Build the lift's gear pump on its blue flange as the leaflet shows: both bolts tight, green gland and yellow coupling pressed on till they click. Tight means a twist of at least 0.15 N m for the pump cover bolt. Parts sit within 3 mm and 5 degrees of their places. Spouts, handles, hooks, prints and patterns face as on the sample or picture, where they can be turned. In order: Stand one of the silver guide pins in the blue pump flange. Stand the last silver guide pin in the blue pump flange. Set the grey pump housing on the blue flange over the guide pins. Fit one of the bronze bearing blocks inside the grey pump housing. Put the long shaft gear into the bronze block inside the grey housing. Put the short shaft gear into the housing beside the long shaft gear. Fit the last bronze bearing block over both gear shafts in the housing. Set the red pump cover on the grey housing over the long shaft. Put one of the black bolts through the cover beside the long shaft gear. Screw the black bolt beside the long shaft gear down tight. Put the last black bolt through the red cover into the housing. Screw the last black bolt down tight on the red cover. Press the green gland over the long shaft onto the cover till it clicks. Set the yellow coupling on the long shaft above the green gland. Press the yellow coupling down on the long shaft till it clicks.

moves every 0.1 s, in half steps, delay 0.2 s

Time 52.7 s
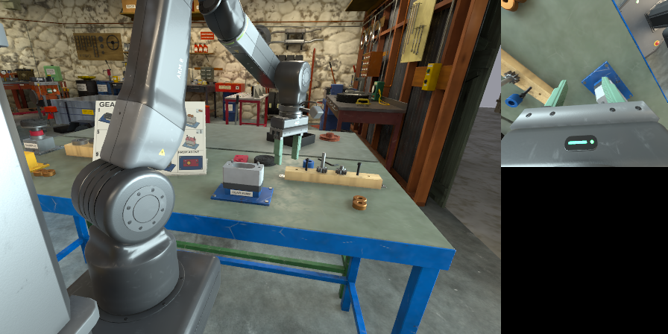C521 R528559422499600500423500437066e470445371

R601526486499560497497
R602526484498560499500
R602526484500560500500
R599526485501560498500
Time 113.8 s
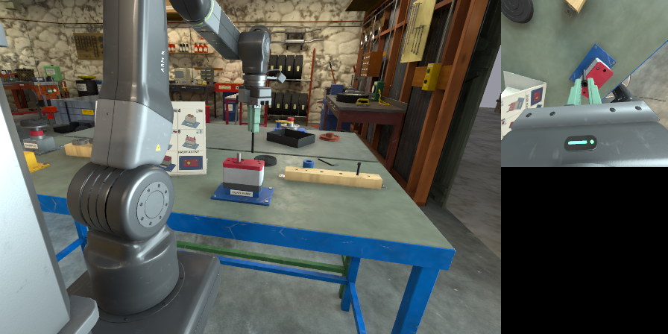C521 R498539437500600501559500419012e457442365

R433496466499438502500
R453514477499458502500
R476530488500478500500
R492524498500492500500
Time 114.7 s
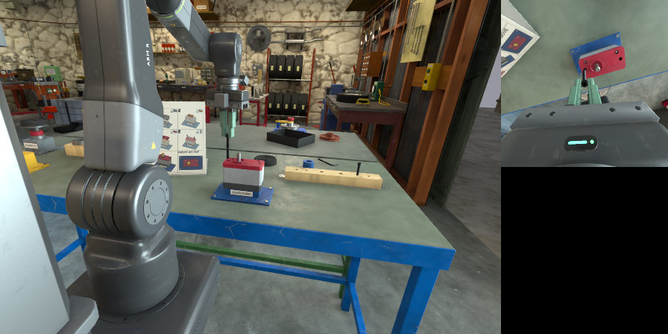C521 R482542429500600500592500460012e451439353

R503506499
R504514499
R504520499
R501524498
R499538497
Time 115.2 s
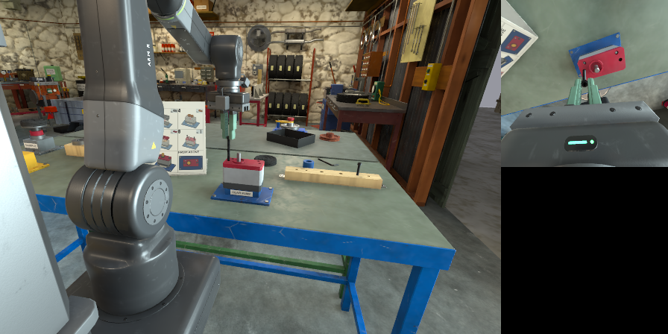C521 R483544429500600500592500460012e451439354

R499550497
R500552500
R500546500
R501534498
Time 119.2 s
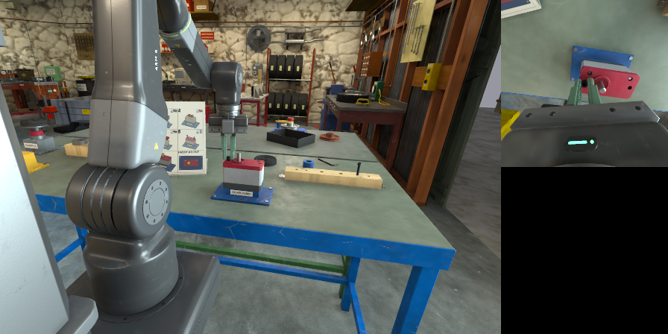C521 R482559429500600500600500504011e453441364

hold
hold
hold
R501498498500454500500
R501498498500408500500
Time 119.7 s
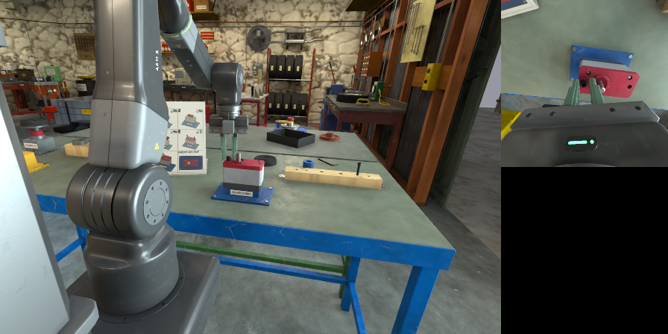C521 R483560429500600500600500503018e453441364

R500498500500390500500
R498500499502388501500
R498500499502386501500
R501498498500386500500
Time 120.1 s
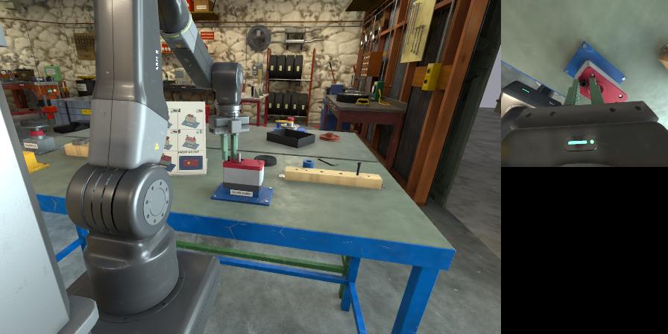C521 R483560429500600500579500562018e453441364

R501498498500386500500
R501500498500388500500
R498500499500388500500
R498498499500386500500
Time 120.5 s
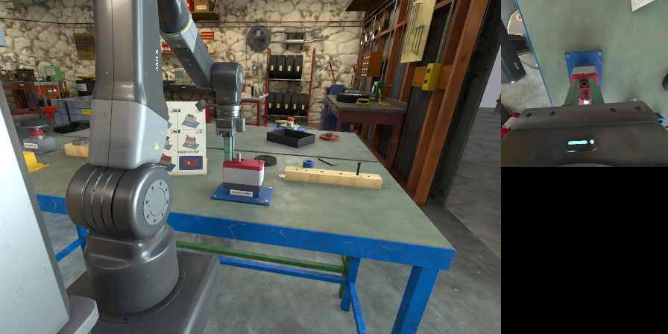C521 R483560429500600500507500600018e453441364

R500498500500386500500
R501498498500388500500
R501500498500388500500
R499500497500386500500
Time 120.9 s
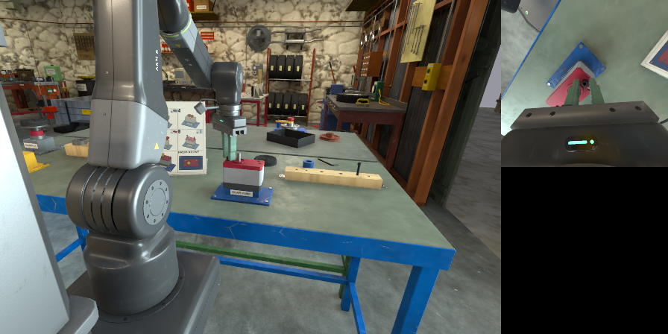C521 R483559429500600500431500572018e453441364

R498500499500386500500
R500498500500386500500
R500498500500388500500
R501498498502388501500
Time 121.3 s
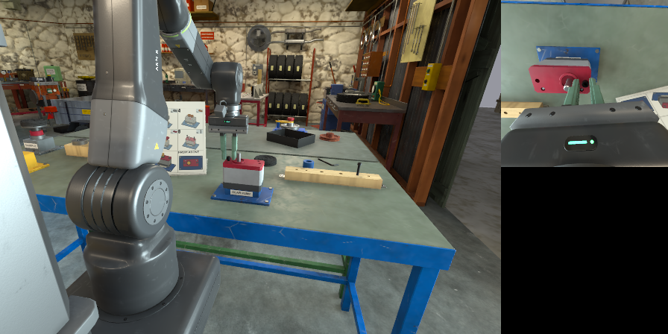C521 R482559429500600500400500497018e453441364

R499498497502386501500
R499500497500386500500
R500500500501386498500
R500498500501388498500
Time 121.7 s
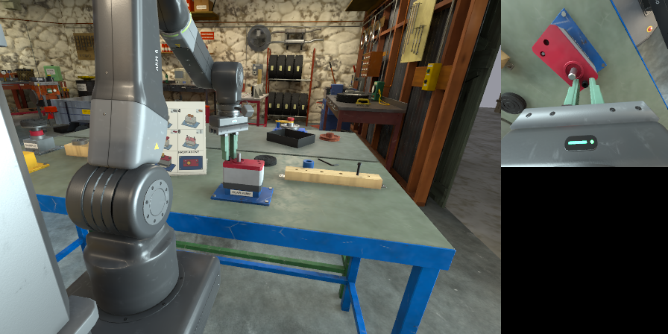C521 R483559428500600500435500424018e453441364

R501498498500388500500
R499498497500386500500
R500500500500386500500
R500500500500388500500
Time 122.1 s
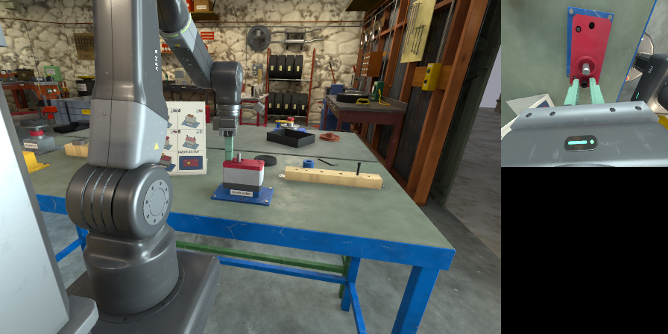C521 R483559429500600500513500401018e453441364

R501500498500388500500
R499498497500394500500
R498498499500432500500
hold
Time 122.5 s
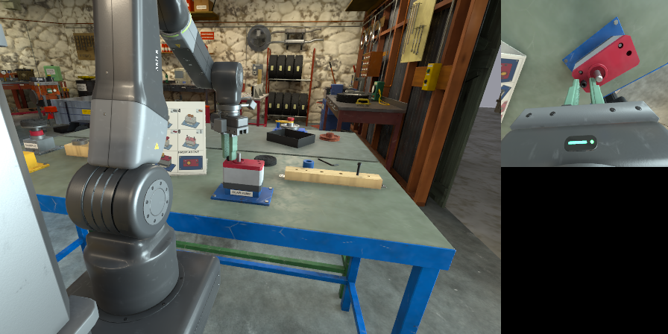C521 R483559429500600500582500443018e453441364

hold
R501500498500500500482
hold
hold
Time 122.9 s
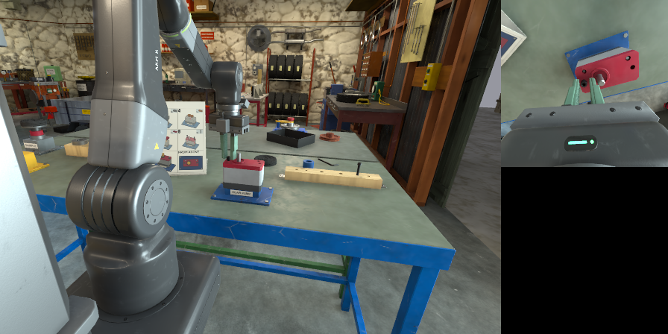C521 R483559429500600500592500460018e453441364

hold
R503498497500508500500
R503498497500546500500
R503498497501588498500
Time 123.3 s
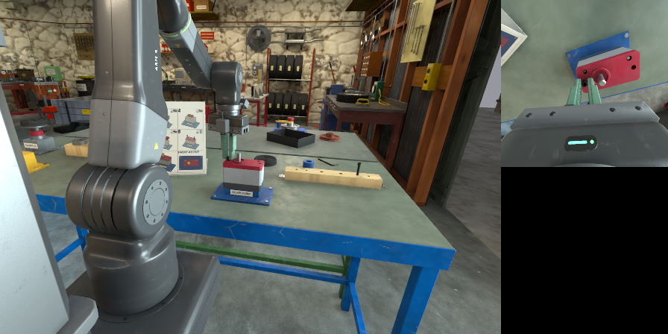C521 R482559429500600500592500460012e453441364

R503498497500610500500
R503498497500614500500
R503498497500616500500
R503498499498616499500
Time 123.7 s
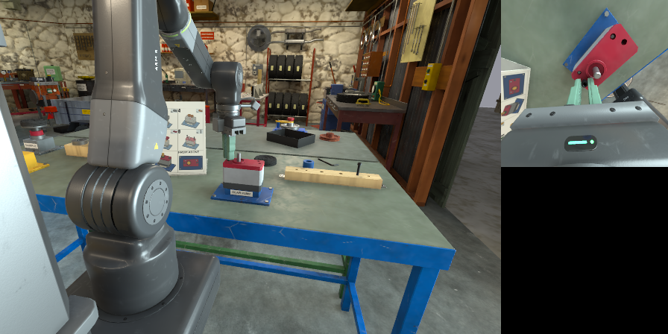C521 R482559429499600500550500414012e453441364

R503498499498614499500
R503498499501614498500
R503498499501614498500
R503498499498614499500
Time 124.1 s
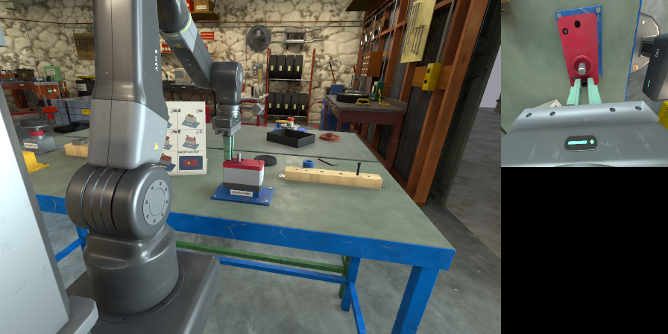C521 R482559429499600500470500405012e453441364

R503498499500616500500
R503498499500616500500
R503498499500614500500
R503498499500614500500
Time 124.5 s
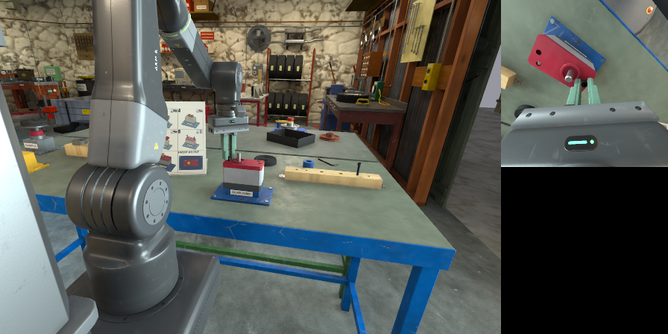C521 R482559429500600500409500459012e453441364

R503498499500614500500
R503498499500614500500
R504498499500616500500
R504498499500616500500
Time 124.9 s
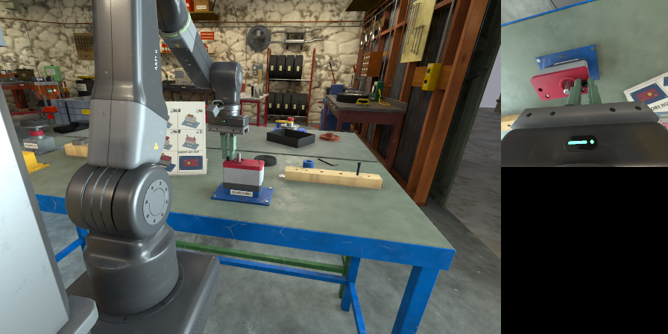C521 R482559429500600500408500539012e453441364

R504498499500614500500
R504498499500614500500
R504498499500616500500
R504496499500616500500
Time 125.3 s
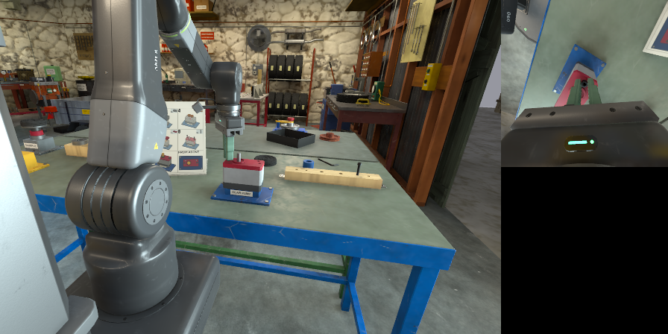C521 R482559429500600500467500595012e453441364

R505496497500614500500
R505496497501614498500
R505496497499614497500
R503496497498614499500
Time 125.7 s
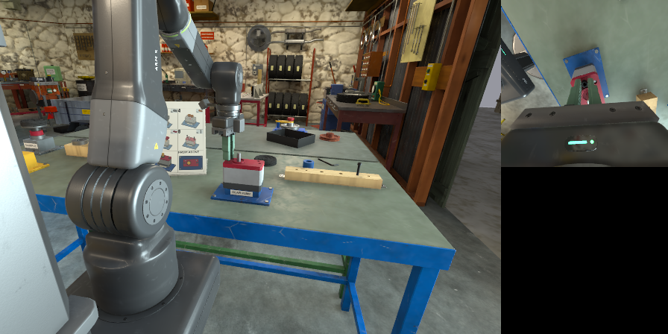C521 R482559429499600500548500587012e453441364

R503496497498616499500
R503496497500608500510
R503496497500568500506
R503496497498526499500
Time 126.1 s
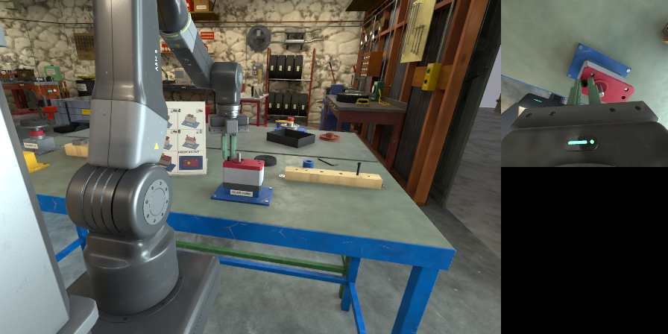C521 R482559429500600500597500523012e453441364

hold
hold
hold
hold
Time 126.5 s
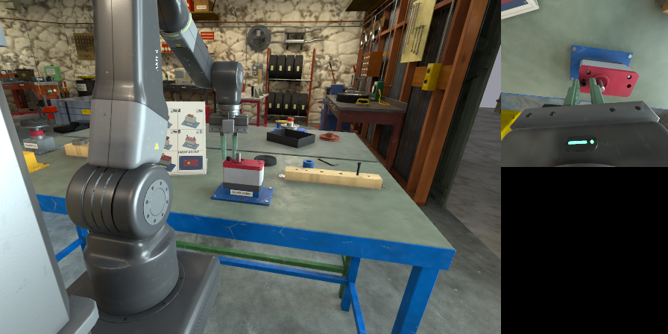C521 R483559428500600500600500503018e453441364

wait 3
R500500500
hold
hold
R501500498
hold
R501500498500494500500
R500500500500454500500
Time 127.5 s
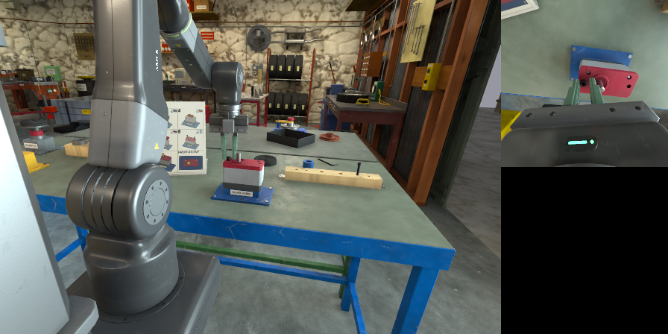C521 R483559429500600500600500503018e453441364

R500500500502412501500
R501498498502392501500
R499498497501388498500
R499500497501386498500
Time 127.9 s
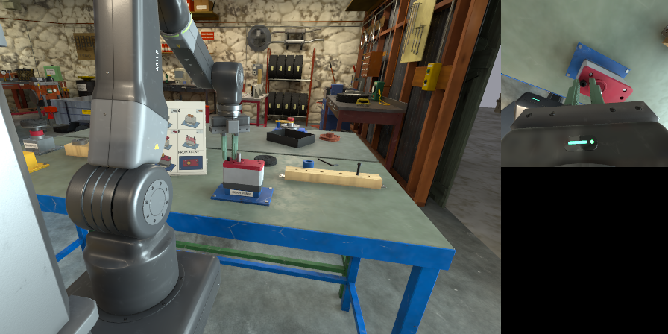C521 R483559429500600500590500544018e453441364

R498500499500386500500
R501500498500386500500
R501500498500386500500
R501498498500388500500
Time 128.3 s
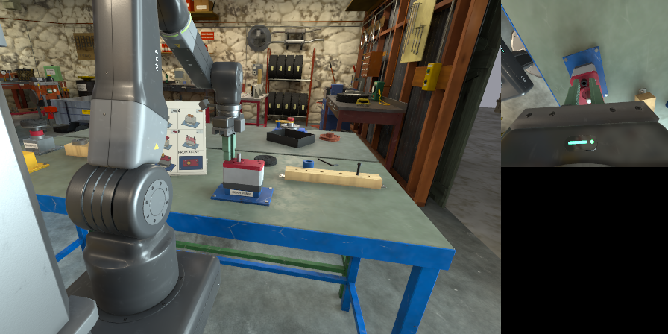C521 R483559429500600500527500596018e453441364

R500498500500388500500
R500500500500386500500
R498500499500386500500
R498500499500388500500
